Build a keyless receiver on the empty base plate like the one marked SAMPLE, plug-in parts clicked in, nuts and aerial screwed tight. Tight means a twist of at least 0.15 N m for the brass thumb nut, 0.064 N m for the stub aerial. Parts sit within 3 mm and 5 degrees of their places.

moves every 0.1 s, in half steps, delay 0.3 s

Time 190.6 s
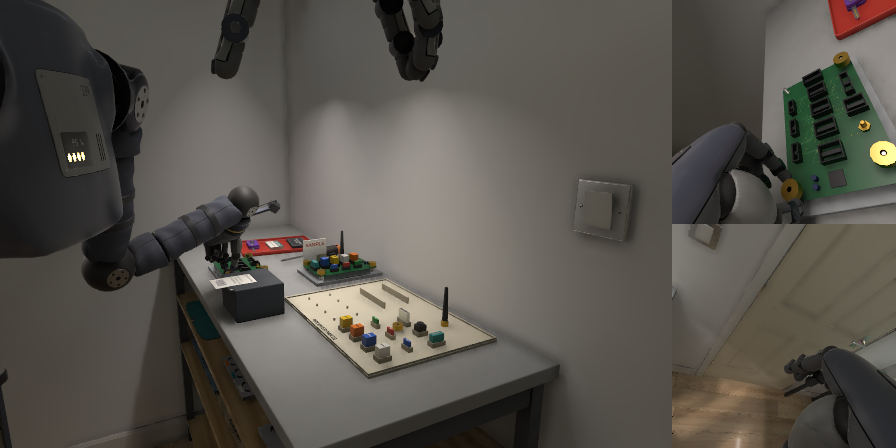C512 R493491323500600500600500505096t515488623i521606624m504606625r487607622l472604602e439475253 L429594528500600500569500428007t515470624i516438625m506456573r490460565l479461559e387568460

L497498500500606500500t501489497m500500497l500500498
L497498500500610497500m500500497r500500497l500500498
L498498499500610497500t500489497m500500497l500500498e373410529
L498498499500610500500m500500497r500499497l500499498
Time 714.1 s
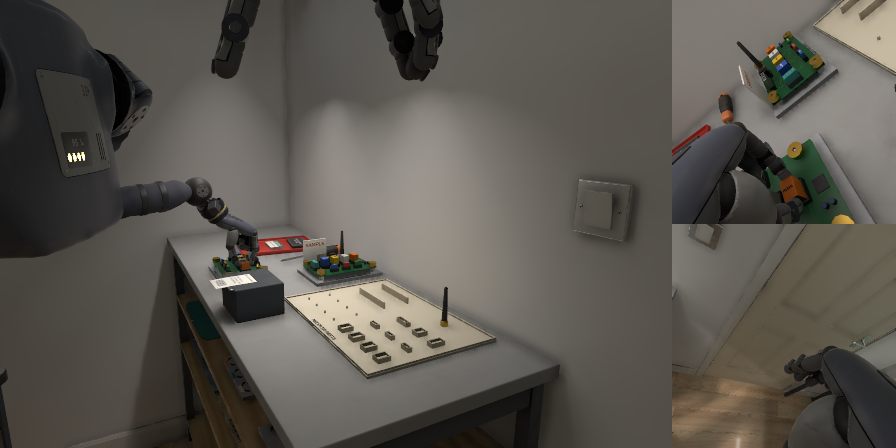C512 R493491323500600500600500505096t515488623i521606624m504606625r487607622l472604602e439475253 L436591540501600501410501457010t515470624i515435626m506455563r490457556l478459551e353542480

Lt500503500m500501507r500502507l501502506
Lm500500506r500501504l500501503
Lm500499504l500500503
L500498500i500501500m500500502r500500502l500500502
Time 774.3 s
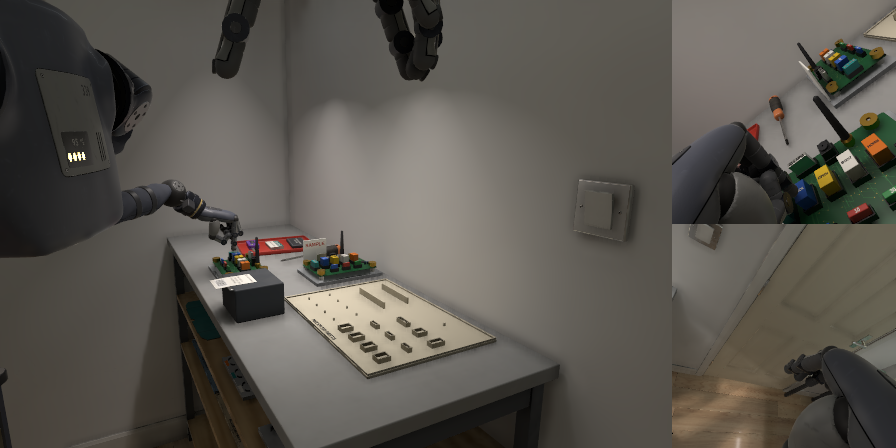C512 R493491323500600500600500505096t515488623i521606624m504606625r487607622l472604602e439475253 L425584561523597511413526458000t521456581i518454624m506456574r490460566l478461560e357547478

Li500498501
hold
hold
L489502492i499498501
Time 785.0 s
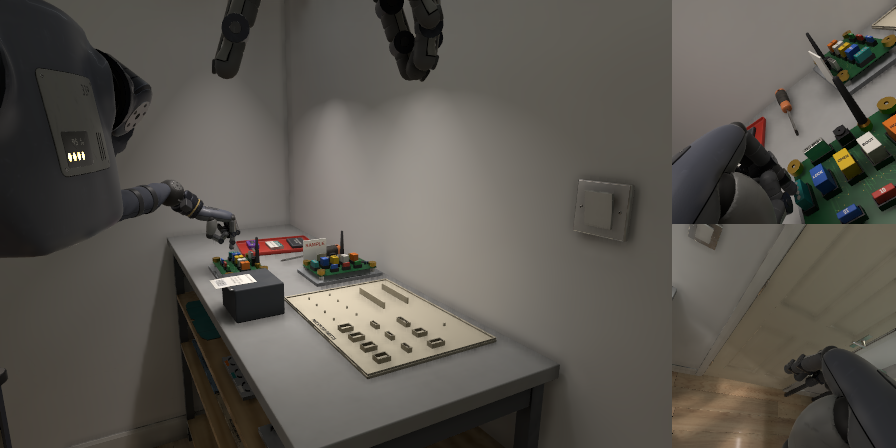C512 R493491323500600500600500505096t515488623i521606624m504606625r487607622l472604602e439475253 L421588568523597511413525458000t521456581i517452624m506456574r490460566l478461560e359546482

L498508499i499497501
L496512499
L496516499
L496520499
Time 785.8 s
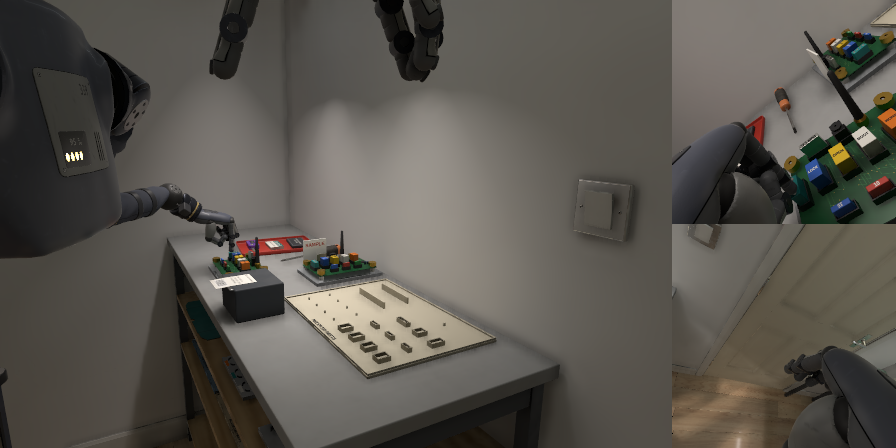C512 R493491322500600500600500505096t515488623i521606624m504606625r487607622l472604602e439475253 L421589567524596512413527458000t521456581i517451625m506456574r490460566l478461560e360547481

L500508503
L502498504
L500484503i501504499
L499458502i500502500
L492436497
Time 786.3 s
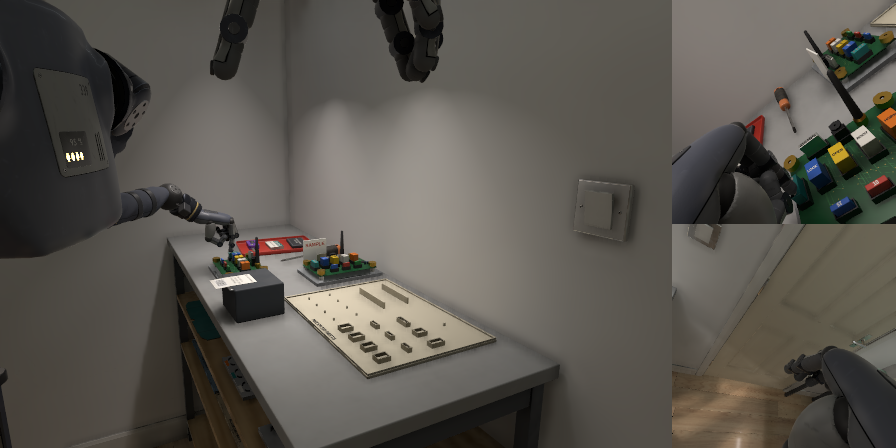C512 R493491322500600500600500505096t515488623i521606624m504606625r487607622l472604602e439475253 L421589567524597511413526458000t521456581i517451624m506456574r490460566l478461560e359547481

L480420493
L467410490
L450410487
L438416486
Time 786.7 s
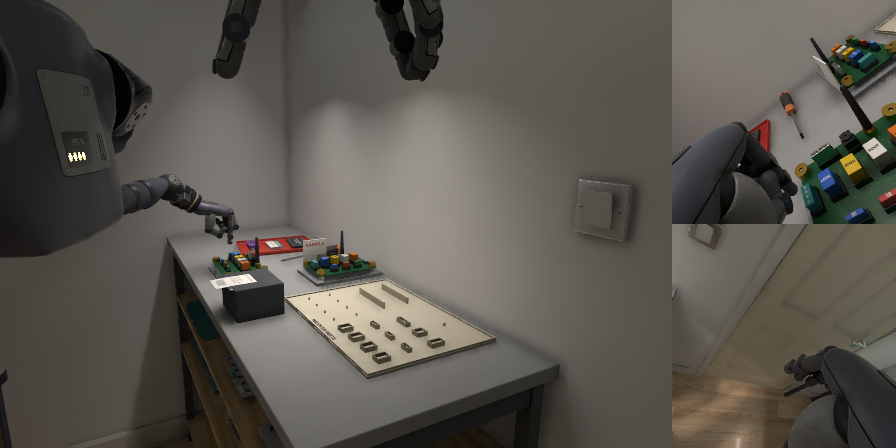C512 R493491323500600500600500505096t515488623i521606624m504606625r487607622l472604602e439475253 L420579567523597511413525458000t521456581i517452624m506456574r490460566l478461560e355542482

L438426486e478486486
L444440485e487496488
L463462489e493500492
L481480496e501502498
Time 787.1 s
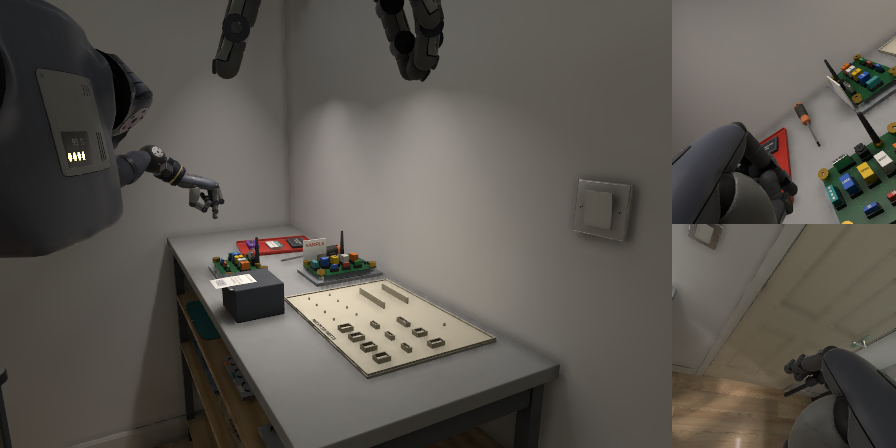C512 R493491323500600500600500505096t515488623i521606624m504606625r487607622l472604602e439475253 L410561565523597511413525458000t521456581i517453624m506456574r490460566l478461560e348537480

L493492500e504502501
hold
hold
hold
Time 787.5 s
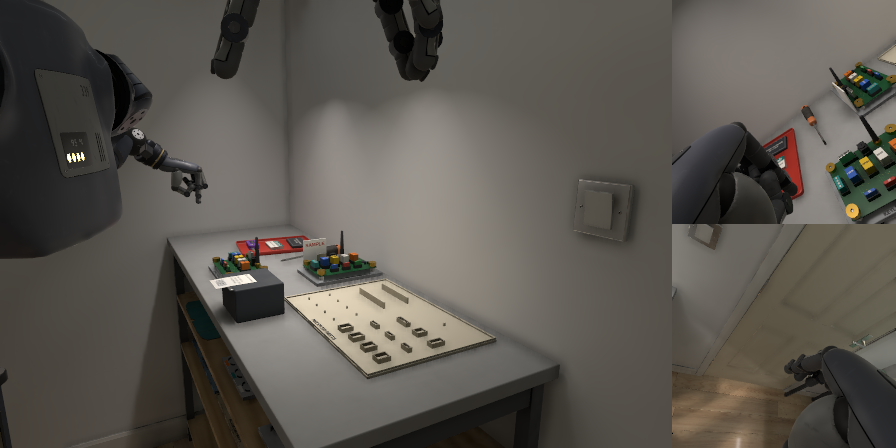C512 R493491323500600500600500505096t515488623i521606624m504606625r487607622l472604602e439475253 L401552562523597511413526458000t521456581i517453624m506456574r490460566l478461560e347537478

Li500499500
Lt500499508i499491503m500500504r500500501
Lt498508529i499472505m499495523r500501514l500502505
Lt496532542i501453503m498472544r499493538l500500526
Lt495551533i503451497m497449543r498456553l496475546
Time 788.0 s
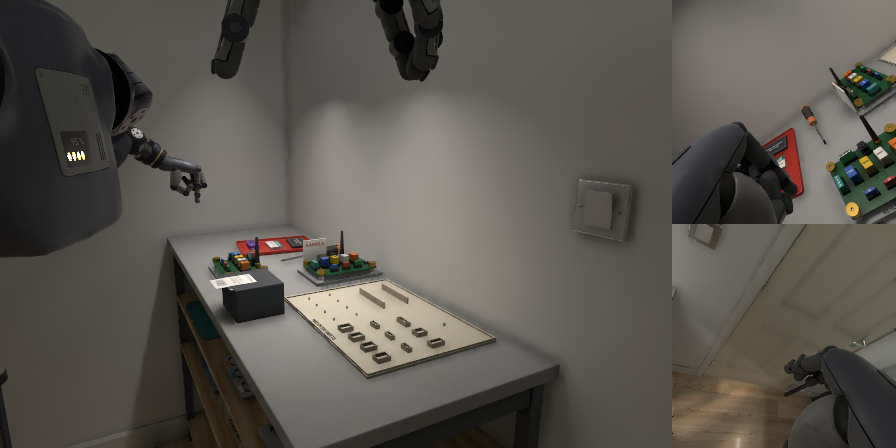C512 R493491323500600500600500505096t515488623i521606624m504606625r487607622l472604602e439475253 L401552562523597511413525458000t521456581i517453624m506456574r490460566l478461560e347537478

Lt496546514i505468495m497446525r498439540l493441538
Lt498528500m501467506r499448516l494438515
Lm501483501r500472500l498463498
Lm501493500r500487498l501486495
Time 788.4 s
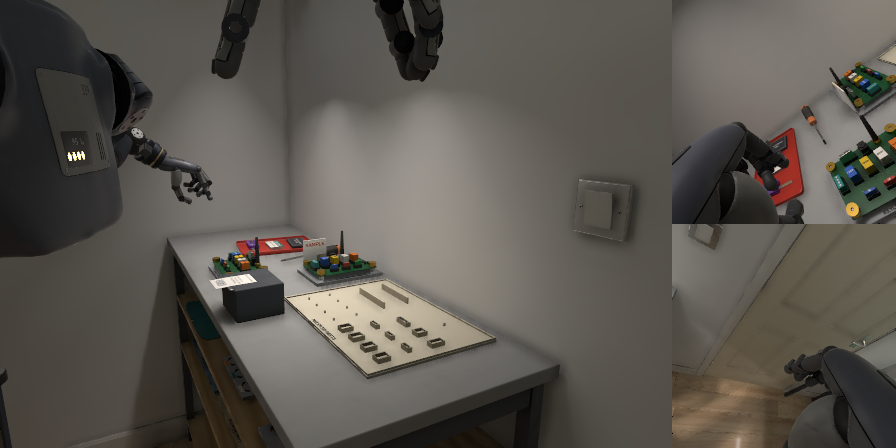C512 R493491323500600500600500505096t515488623i521606624m504606625r487607622l472604602e439475253 L401552562523597511413525458048t517484623i518410628m503431618r489451606l477460589e347537478

Ll501494497
hold
hold
hold
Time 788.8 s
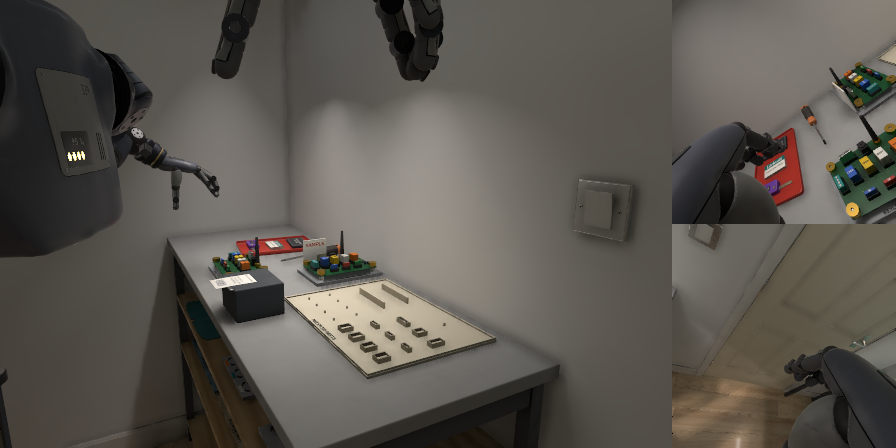C512 R493491323500600500600500505096t515488623i521606624m504606625r487607622l472604602e439475253 L401552562523597511413525458096t515512623i521399626m504394625r488395622l472399604e347537478

hold
hold
hold
hold
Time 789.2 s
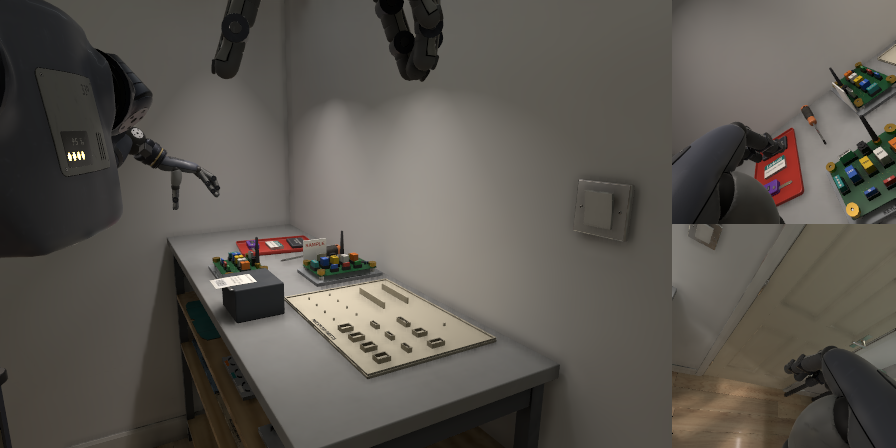C512 R493491323500600500600500505096t515488623i521606624m504606625r487607622l472604602e439475253 L401552562523597511413525458096t515512623i521399626m504394625r488393622l472396602e347537478

hold
hold
hold
hold
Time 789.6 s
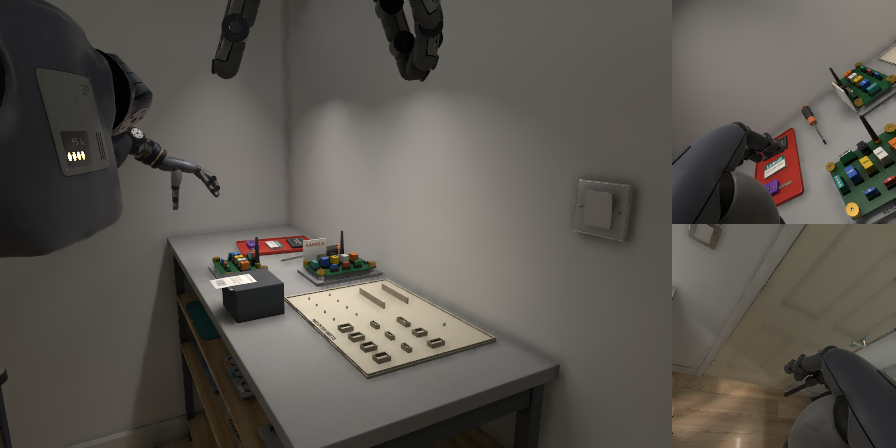C512 R493491323500600500600500505096t515488623i521606624m504606625r487607622l472604602e439475253 L401552562523597511413525458096t515512623i521399626m504394625r488393622l472396602e347537478

done
